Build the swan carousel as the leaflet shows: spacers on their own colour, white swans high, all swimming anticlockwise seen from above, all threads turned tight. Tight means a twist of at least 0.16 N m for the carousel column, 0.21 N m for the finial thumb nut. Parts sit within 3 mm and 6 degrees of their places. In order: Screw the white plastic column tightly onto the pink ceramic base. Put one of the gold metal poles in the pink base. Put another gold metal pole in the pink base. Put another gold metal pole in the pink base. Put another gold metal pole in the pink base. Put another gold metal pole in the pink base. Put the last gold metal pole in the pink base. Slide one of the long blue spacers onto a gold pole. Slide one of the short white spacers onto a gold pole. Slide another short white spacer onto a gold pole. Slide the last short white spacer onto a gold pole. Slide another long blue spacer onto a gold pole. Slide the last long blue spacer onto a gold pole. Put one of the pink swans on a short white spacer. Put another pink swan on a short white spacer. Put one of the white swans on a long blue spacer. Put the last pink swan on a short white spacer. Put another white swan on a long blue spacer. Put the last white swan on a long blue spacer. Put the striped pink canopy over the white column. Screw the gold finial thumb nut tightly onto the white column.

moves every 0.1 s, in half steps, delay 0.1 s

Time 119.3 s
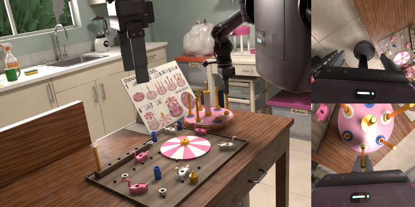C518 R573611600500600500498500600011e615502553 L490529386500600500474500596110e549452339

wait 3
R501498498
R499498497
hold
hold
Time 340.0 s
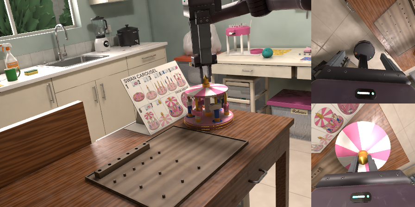C518 R550595605500600500599500514027e601510554 L523529410500600500499500600110e568453349

R502500496500550500500
hold
R502500496500502500500
hold
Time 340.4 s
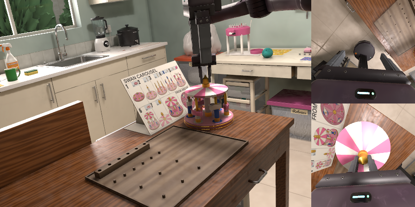C518 R550595605500600500599500483027e601511554 L523529410500600500499500600110e568453349

hold
R502498496500500500500
hold
hold
hold
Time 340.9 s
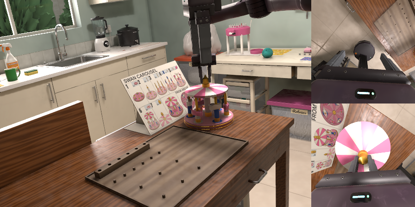C518 R550595605500600500598500482027e601511553 L523529410500600500499500600110e568453349

R502498496500498500512
hold
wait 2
R504498495
hold
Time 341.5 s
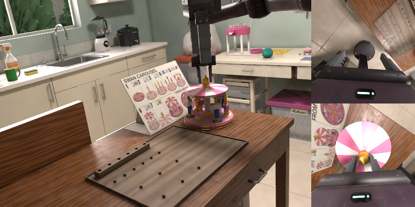C518 R550596605500600500598500483039e600511553 L523529410500600500499500600110e568453349

hold
hold
hold
hold
